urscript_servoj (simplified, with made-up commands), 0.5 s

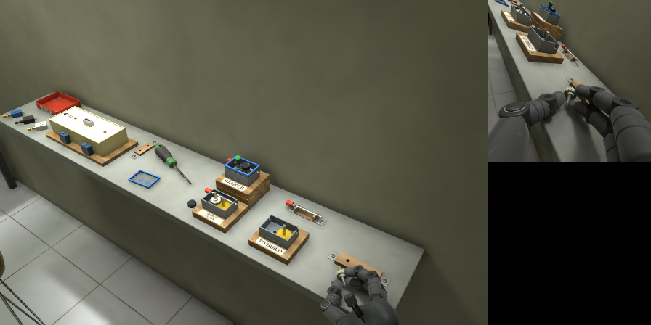R joints 82 108 -103 85 -12 59 127, 544 -853 28, 71 61 -34, 70 -59 40, 13, tips 0 -18 176, 15 17 178, -15 17 178. Torso joints 612. Base. Camera 0 -1021 758, 63 49 -60, 59 -81 -4
servoj([1.4269, 1.8768, -1.8049, 1.4826, -0.2128, 1.0306, 2.2171])
rq_move(233)
set_thumb([0.000, -0.018, 0.176])
set_index([0.015, 0.017, 0.178])
set_middle([-0.015, 0.017, 0.178])
set_torso([0.612])
set_base([0.000, 0.000, 0.0000])

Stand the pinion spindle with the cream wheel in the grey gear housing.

servoj([1.4356, 1.8715, -1.8219, 1.4894, -0.2009, 1.0184, 2.2210])
set_thumb([0.000, -0.019, 0.176])
set_index([0.015, 0.018, 0.178])
set_middle([-0.015, 0.016, 0.178])
set_base([0.000, 0.000, -0.0001])
